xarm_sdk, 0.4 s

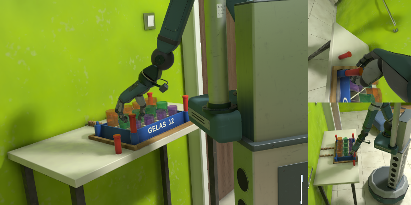R 266 359 109, 31 -3 -95, 13 99 1, 35, tips 15 22 124, 21 72 125, 4 72 125. Base. Camera -848 504 411, 96 -19 -22, -22 -97 -8
arm.set_servo_cartesian([266.2, 358.8, 109.2, 179.2, 18.0, 172.1])
arm.set_gripper_position(309)
arm.move_thumb(14.9, 21.7, 123.8)
arm.move_index(20.9, 71.5, 125.1)
arm.move_middle(4.1, 71.7, 124.8)
base.move(0.0, 0.0, 0.0)

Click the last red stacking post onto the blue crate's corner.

arm.set_servo_cartesian([265.4, 361.2, 145.8, 179.2, 18.0, 172.1])
arm.set_gripper_position(295)
arm.move_thumb(14.9, 22.9, 124.7)
arm.move_index(21.5, 71.7, 125.1)
arm.move_middle(4.3, 71.5, 125.5)
